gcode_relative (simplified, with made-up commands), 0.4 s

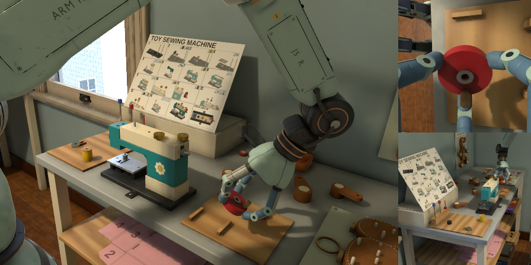R 369 -189 73, -19 50 -85, 78 -45 -44, 50, tips 0 -32 146, 29 17 146, -29 17 146. Base. Camera -125 -429 435, 76 53 -37, 58 -81 5

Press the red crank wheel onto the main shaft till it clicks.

G91 G1 X4.8 Y24.5 Z17.0 A16.5 B0.6 C-1.9 S34.5
M100 (thumb) 0.0 1.9 -0.2
M100 (index) -2.8 -1.6 -1.4
M100 (middle) 2.9 -0.9 -1.0
